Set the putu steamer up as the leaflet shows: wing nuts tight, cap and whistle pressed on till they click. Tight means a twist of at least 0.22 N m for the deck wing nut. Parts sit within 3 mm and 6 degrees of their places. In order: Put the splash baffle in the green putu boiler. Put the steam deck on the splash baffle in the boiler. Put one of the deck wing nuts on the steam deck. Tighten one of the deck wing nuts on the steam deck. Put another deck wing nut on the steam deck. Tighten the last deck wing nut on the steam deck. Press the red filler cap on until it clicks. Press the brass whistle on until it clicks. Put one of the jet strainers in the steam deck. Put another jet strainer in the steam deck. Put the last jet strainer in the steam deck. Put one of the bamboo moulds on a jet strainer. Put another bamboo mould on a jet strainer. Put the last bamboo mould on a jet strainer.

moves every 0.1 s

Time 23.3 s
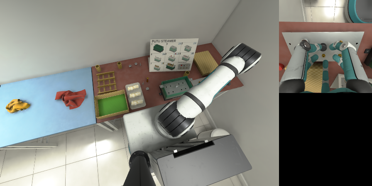C564 R662713382500600500421500562045t500470647i529491646m518525646r482525646l471491647e601587330

R506517500t500505500m497497500
R502517499t500505500i496501500m497496500r503496500l505502500
R500514499t500505500i496501500m498496500r503496500l505501500
R500508499t500505500i496501500m498496500r503496500l505501500
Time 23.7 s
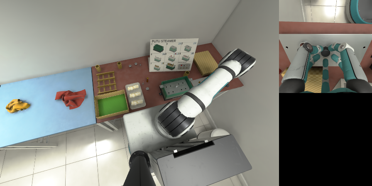C564 R664720382500600500421500561033t500477647i524492646m515521646r486520647l477493647e602594331

R500503499t500505500i496502500m497496500r503496500l505502500
R499501499t500500499i496502500m497496500r503496500l505502500
Rt500499500i501500500m497496500r503496500l505502500
Ri501499500m497496500r503496500l505502500
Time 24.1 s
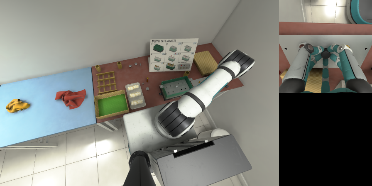C564 R664722382500600500421500561025t500478647i522493647m512517647r489516647l482494647e603595331

Rm500500499r503496500l501500500
Rt500502499i498501499m499498499r501498499l503501498
Rt500511494i485505493m491488492r508489492l515505491
Rt500520489i474509485m484478484r515480483l526509482
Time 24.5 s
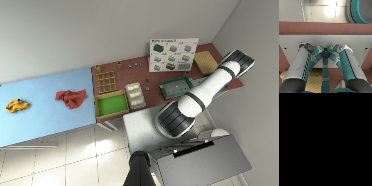C564 R664722382500600500421500561021t500479646i521493646m511515646r491513646l484495647e602595331

R499496499t500524485i468510478m480473476r519474476l533511475
R499489499t500518490i476507485m485479484r515480484l526508483
R500479499r514481484l525507483
R500466500t500519489i473507483m484477481r516478481l527508480
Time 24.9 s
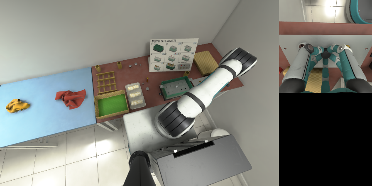C564 R664717381500600500421500561020t500480646i521494646m510515646r491513646l484495646e602592330

R499457499500502500500t500521487i471508480m482474478r518476478l530509477
R498453499500509500500t500522486i469509479m481473477r518475477l531509476
R495456498500517500500
R491462498500522500500
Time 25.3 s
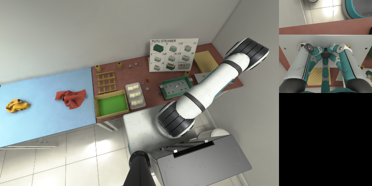C564 R662698381501600500433500574019t500480646i520494646m510515646r491512646l485495646e598579328

R487468497500523501500
R483472496500525501500
R480475496500526500500
R477479496500526500500
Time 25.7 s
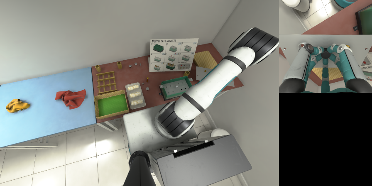C564 R655688380501600500465500594019t500480646i520494646m510515646r491512646l485495646e593567325

R476482496501526500500
R475485495501526500500
R475488495500526501500
R475491495500526501500i469508479m482473477r519476477
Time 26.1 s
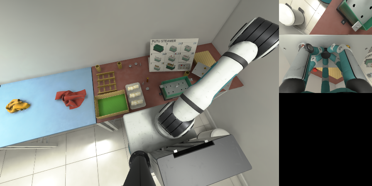C564 R645683379500600500504500600019t500480646i520494646m510515646r491512646l485495646e587558323

R475492495500526500500
R475492495500526500500
R475493496500526500500
R475495496500526500500
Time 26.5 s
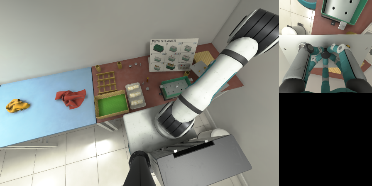C564 R634680377500600500542500591019t500480646i520494646m510515646r491512646l485495646e581552322

R476496495500526500500
R475497495501526500500
R475497495501527500500
R475497495500527500500
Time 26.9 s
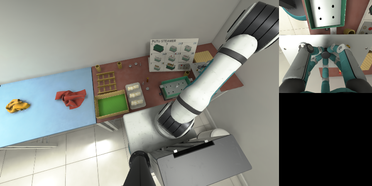C564 R624680375500600500574500567019t500480646i520494646m510515646r491512646l485496646e576547320

R476498495500526500500
R476498496500526500500
R474498495500526501500
R474497495500526500500
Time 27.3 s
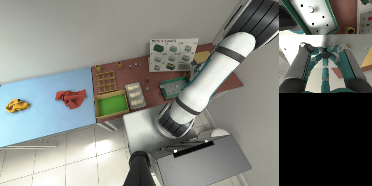C564 R613680374500600500594500534019t500480646i520494646m510515646r491512646l485496646e571544319

R474498495500526500500
R473499495500526500500i469507479l531508477
R472499494500526500500
R472499495500526500500
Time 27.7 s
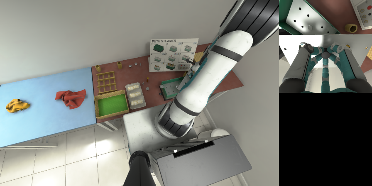C564 R602680372500600500600500495019t500480646i520494646m510514646r491512646l485495646e565540318

R471500495500526500500
R470500494500526500500
R470501494500525500500
R472502495500522500500
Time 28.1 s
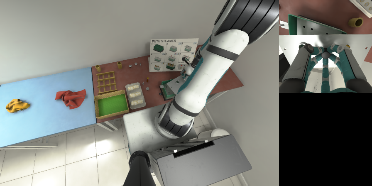C564 R589682370500600499591500458019t500480646i520493646m511514646r491512646l485495646e560538317

R474504495500519500500
R478505495500516500500
R483506496500512500500
R490505498500508500500
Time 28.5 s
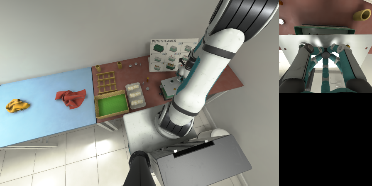C564 R581685369500600500580500440019t500480646i520493646m511514646r491512646l485495646e557537318

R495504498500505500500
hold
R500499499
hold
hold
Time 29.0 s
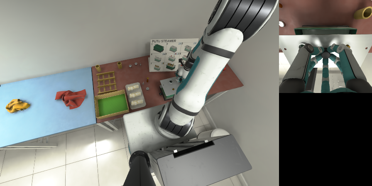C564 R580686369500600500578500437019t500480646i520493646m511514646r491512646l485495646e556538319

hold
R499502503499500500500
R498506507498501499500
R498509508
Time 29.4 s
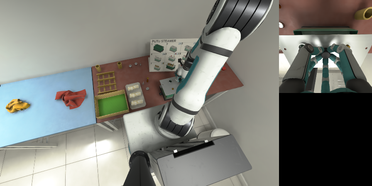C564 R579688371501600498577498437019t500480646i520493646m511514646r491512646l485495646e557539321

R498510506499501499500
R499509502
R500507500
R500506499
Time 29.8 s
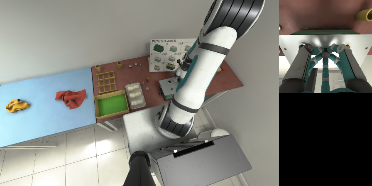C564 R579693372501600497577497436019t500480646i520493646m511514646r491512646l485495646e558542326

R500505499
R500502499
R500500499t500522487i468507478l531507477
hold
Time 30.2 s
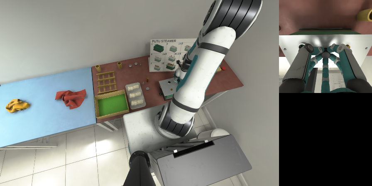C564 R579695372501600497577497436019t500480646i520493646m511514646r491512646l485495646e558543327

hold
hold
R500501498
R500505498
R500506499
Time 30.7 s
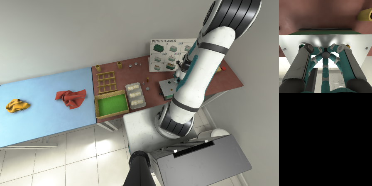C564 R579696372501600497577497436019t500480646i520493646m511514646r491512646l485495646e559544328

R500504499
R500501499
hold
hold
